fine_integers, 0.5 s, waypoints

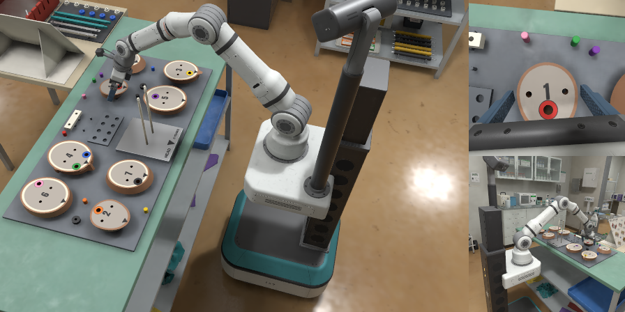R 762 -76 45, 39 9 -92, 22 -98 0, 110. Base. Camera 4 1051 1293, 14 -59 -79, -96 -26 3
76176,-7588,4525,-30126,-3333,-6342,11000,0,0,0

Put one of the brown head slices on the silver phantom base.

76203,-7586,4586,-30127,-3335,-6344,8200,-4,-4,-5
